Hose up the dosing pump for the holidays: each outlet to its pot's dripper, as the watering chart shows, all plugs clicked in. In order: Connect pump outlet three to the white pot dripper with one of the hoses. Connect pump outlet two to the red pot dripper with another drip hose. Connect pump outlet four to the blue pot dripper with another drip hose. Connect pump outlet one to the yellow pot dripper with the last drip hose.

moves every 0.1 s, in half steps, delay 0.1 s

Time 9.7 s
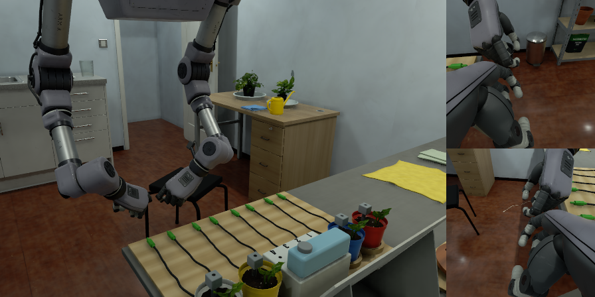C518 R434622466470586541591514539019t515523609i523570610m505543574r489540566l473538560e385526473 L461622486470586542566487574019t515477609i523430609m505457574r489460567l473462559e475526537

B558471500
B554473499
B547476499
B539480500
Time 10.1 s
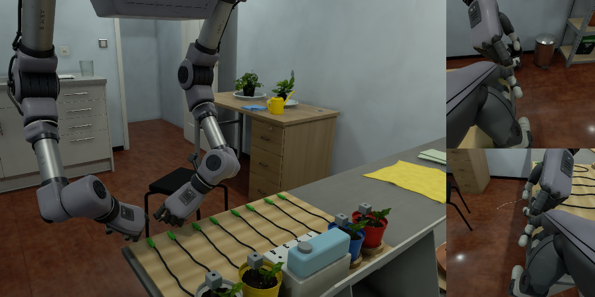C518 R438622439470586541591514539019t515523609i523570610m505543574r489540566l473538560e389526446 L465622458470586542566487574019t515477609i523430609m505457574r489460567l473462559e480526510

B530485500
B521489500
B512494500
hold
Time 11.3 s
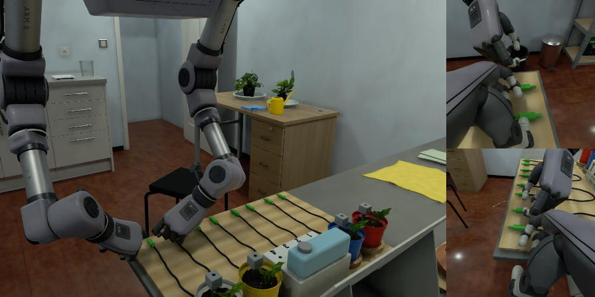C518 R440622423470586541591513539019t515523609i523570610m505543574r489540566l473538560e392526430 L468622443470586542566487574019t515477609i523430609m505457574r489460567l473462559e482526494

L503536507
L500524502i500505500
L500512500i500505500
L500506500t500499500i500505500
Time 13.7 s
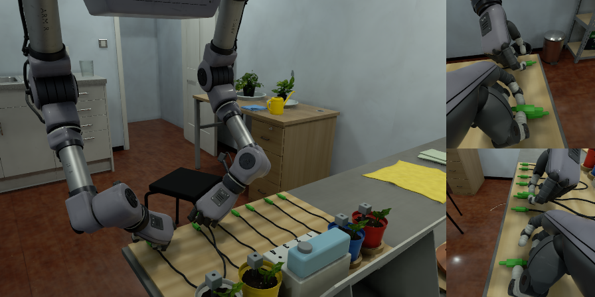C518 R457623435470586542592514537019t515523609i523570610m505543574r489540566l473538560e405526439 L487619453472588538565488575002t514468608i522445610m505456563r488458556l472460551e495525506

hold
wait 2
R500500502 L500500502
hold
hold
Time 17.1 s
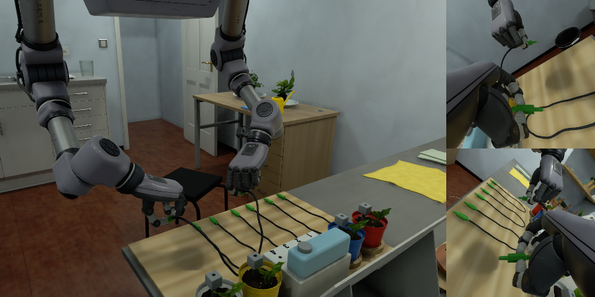C518 R476595410522598499587481545001t513533608i521554609m505545563r488542556l472539551e396519448 L516591438506598482559511580002t513467608i521446609m505455563r488457556l472460551e504511529

R543474436477502470500t504513494i499488493 L552486454469496479500
R540480440477502470500t504515493i499487491 L548490453469496481500
R540486444477502470500t503510495i499491494 L546494455471496481500t505486493
R537494449478502472500t503512494i499489493 L539498458473496481500
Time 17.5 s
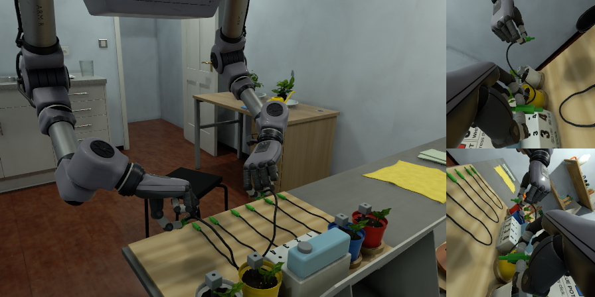C518 R485588396543589483582470548002t513533608i521554610m505545563r488543556l472540550e398522444 L527588427520590461559521578001t513467608i521446609m505455563r488457556l472460551e503513526

R532498453482502475500t503507497i499493496 L533500461475496482500
R527500462485502479500i499494497 L524502467478496486500t504490496i499509495
R519502473488502484500 L518502477484496489500t503494498i499506497
R510502488 L510502488
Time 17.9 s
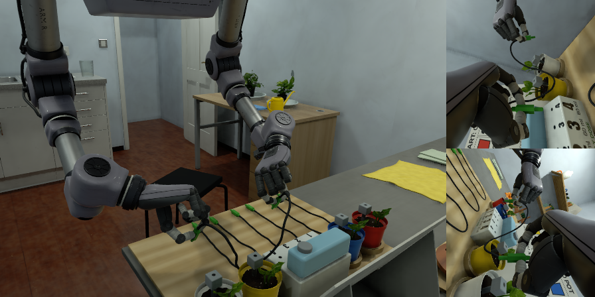C518 R493587386558577472576462552002t514532608i521554610m505545563r488543556l472540550e403526440 L535587419531578446560528575002t514467608i521446609m505455563r488457556l472460551e499518520

R505500497496500497500 Lt503493497
hold
hold
R505498493493502495500 L505498493493500493500
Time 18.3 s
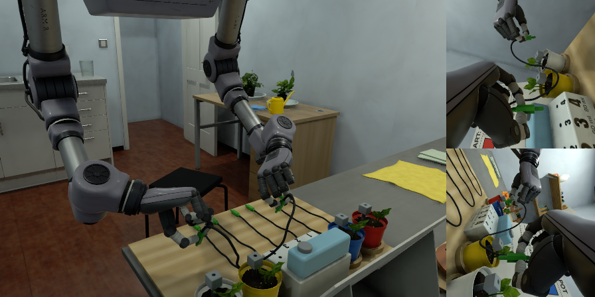C518 R494587384561573469575460553002t514532608i521554610m505545563r488543556l472540550e404526439 L536587417534576444560529575003t514468609i522446610m505455563r488457556l472460551e498519518

R511498484484502489500 L511500482484500487500
R518498475474500484500 L517506472477502482500
R521502471471500481500 L519514469471502477500
R521510471467502478500 L521532471470500475500
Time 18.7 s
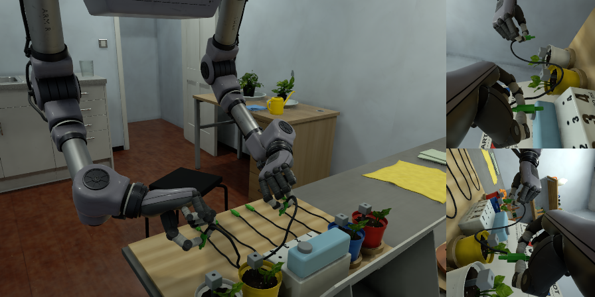C518 R497586381565565462572461557002t514532608i521554610m505545563r488543556l472540550e407527439 L539587413539567437563531571003t514468609i522446610m505455563r488457556l472460551e496521514

R516518474469502479500 L516548474471500477500
R513522482474500484500 L513558480477500480500t502491496i499508495
R510524488481500491500 L511556486484500485500t502490495i499509494
R505518495491502494500 L503544494t503488495i499510494
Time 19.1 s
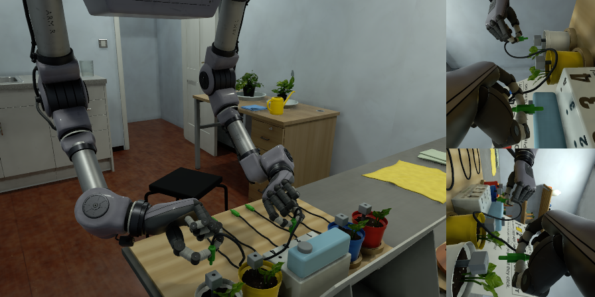C518 R501589375573546450567463565002t514532608i521554610m505545563r488543556l472540550e412530435 L543595408548545425569534564002t514468609i522446610m505455563r488457556l472460551e497528501

R500512498 L500530498498500498500t503487494i499511493
R500506500 L500514500t504486493i499512492
Lt503490496i499509495
Lt503493498i499506497
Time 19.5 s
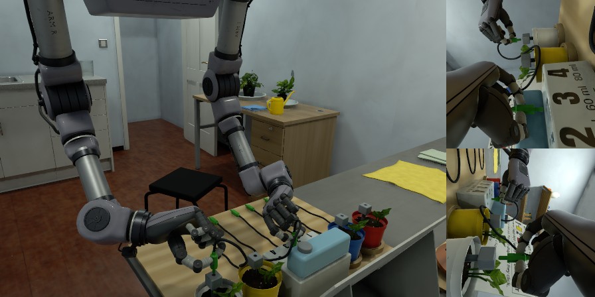C518 R501591375574542447567464566002t514532608i521554610m505545563r488543556l472540550e414531433 L543602407549541423570535563002t514467608i521446609m505455563r488457556l472460551e500531495

hold
L500500500t503493497
R500502500500498502500 L502504500502500502500
R500504498501498504500 L502506500503498505500
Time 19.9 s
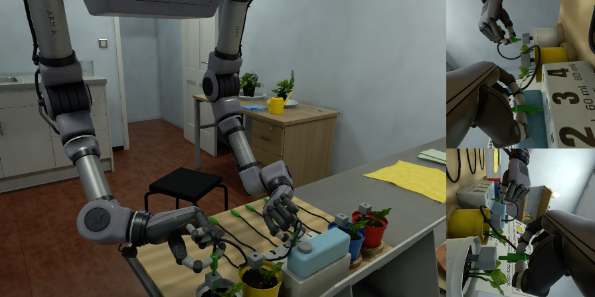C518 R501592375574542447567464565002t514532608i521554610m505545563r488543556l472540550e414531433 L543602407549541423570534563003t514468609i522446610m505455563r488457556l472460551e499531496

R500506498501498504500 L502506498
R500506500 L500506498500500502500
R500506500 L500506500
R500506500 L500506502
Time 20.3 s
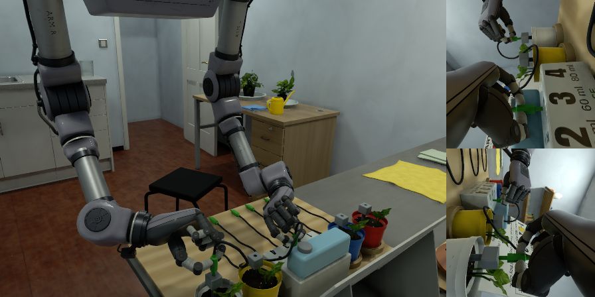C518 R501593375574544449567466566002t514532608i521554610m505545563r488543556l472540550e414531432 L544603407549543424568535564003t514468609i522446610m505455563r488457556l472460551e500531495

R498506500 L498508500
R498508500 L498508500t503492497i500507496
R500508500i499492495 L500508500t503490496i499508495
R500508500t502509497i499491494 L500510502t503489495i499509494
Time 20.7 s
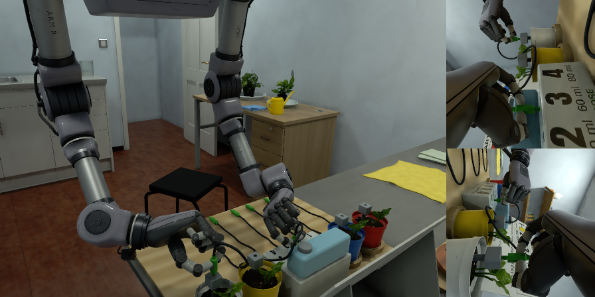C518 R501594375574544449567465566002t514532608i522554610m505545563r488543556l472540550e414531432 L544604407548543424569536564002t514468609i522446610m505455563r488457556l472460551e500531494

R500508500t502510496i499490493 Lt503488494i499510493
R498508500t503512495i499489493 L498508500t504487494i499512493
R498510502t504513494i499488492 L498510500t505486494i499513492
R498510500t505514494i499487492 L498512502
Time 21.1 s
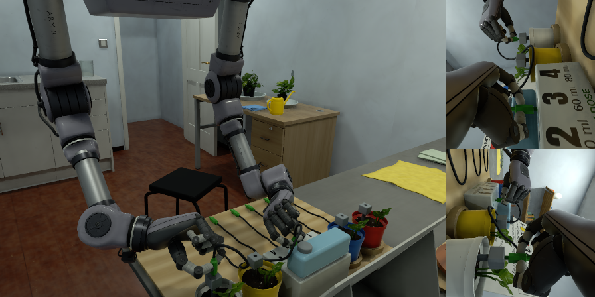C518 R501595375574544449567465566002t513533608i521554609m505545563r488543556l472540550e415531431 L544605407548543424569536563001t513467608i522446609m505455563r488457556l472460551e501531493

R498510500 L498512502
R498512502 L498512502
R498512502 L500510502
R498510502 L500510502
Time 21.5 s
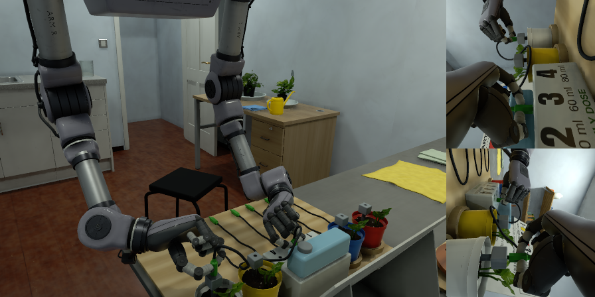C518 R501596375574544449567465566001t513533608i521554609m505545563r488543556l472540550e415531431 L544606407548543424569536564001t513467608i522446609m505455563r488457556l472460551e501532492

R498510502 L498512502
R498512502 L498512502
hold
hold
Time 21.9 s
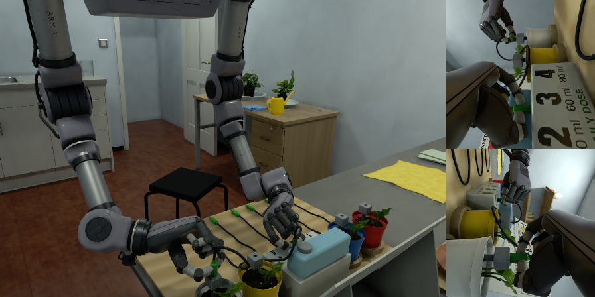C518 R502597375574543449566465566001t512534607i521554609m505545563r488543556l472540550e415532430 L544607407548543424569536563001t512466607i522446609m505455563r488457556l472460551e502532492

hold
R498502502t503507498i499493496 L498504502t503493497i499507496
R498496502t501500500i500499500 L498498502t501500500i500501500
R498492500t500499500i500501500 L498494502t500501500i500499500
R498488502 L500490502
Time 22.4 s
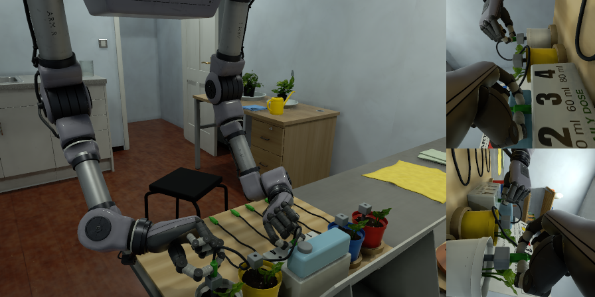C518 R501597375574544449567466566002t511533608i522555609m505545563r488543556l472540550e415532431 L543607407548543424568535564002t512467608i522445609m505455563r488457556l472460551e501532492

R493484505502500502500t500500499i500501499 L495484507504500501500t500500499i500499499
R486482514507500507500t500499499 L489480516507500505500t500501499
R476480524512502512500t500495500i500505500m500500501r500500501 L479478529514502511500t500505500i500495500m500500501
R470480534515502517500t502492501i501510501m500499505r500498505l500499504 L472476536520502513500t502508501i501490501m500501505r500502504l500501504
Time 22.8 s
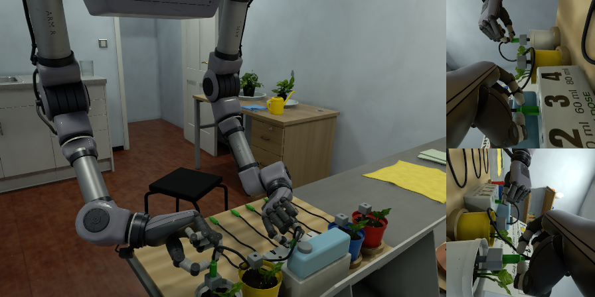C518 R500594376572547449568466565004t511532607i522556609m505545563r488543556l472540550e413530433 L542604408548546425568535565004t512468607i522444609m505455563r488457556l472460551e499530497

R467480541521502522500t503490501i501513500m500498507r500497506l501498506 L464474543526502516500t503510501i501488501m500500506r500501505
R466484547524502524500t503494500i501509500m500499507r500498507l501498507 L458476544527502519500t503506501m500500506r500501505l500501505
R467492549524502526500t502498500m500500506r500500505 L459484542529502519500t502502500m500500506r500501505l500501504
R469496550524500526500t501501500r500500504l500500503 L461488540529502519500t501499500m500501505r500501504l500501504
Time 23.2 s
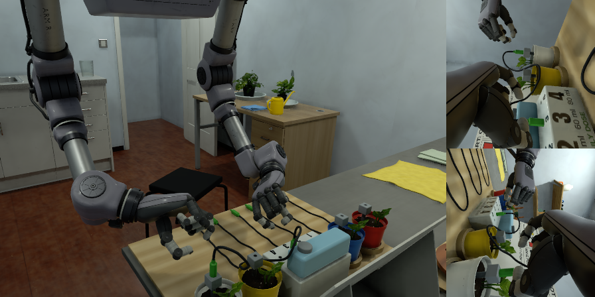C518 R492590384563564456574468559019t514522608i523569609m505543570r489540562l473538556e405525442 L535599417540564434565531570020t514478608i523432610m505456569r488458561l473461555e494523509

R472502548526500527500m500500503 L462492536529502519500i500499500r500501504
R474506548526502527500 L460496536531502521500
R476508549526502527500 L460500534531502521500
R477510551526502527500 L460502536531502523500
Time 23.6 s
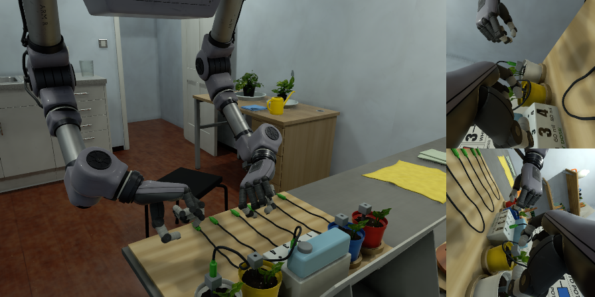C518 R486591394550580467580473554019t515523608i523570609m505543574r489540566l473538559e400520448 L527598425531580448562524574019t515477608i523430610m505457574r489459565l473462559e493517518

R476516549526502527500 L460504536531502523500
R478518547526502527500 L460506534531502521500
R478520547526502527500 L462510532531502521500
R478520547526502527500 L462514532531502523500
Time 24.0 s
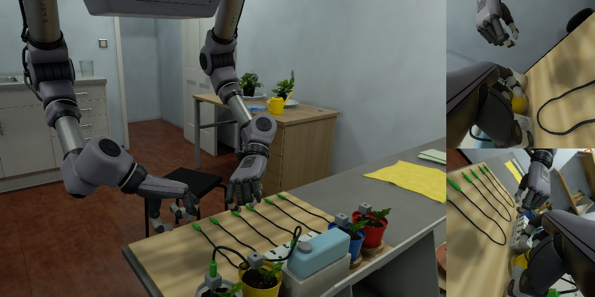C518 R480595406530594484586481547019t515523608i523570609m505543574r489540566l473538559e399518451 L517600434516594470560515579019t515477608i523430610m505457574r489460566l473462559e495514523

R478524549528502527500 L462516534531502523500
R480528549528502529500 L462518534531502521500
R480530547526502529500 L462522532531502521500
R480534547526502527500 L463524530533502522500
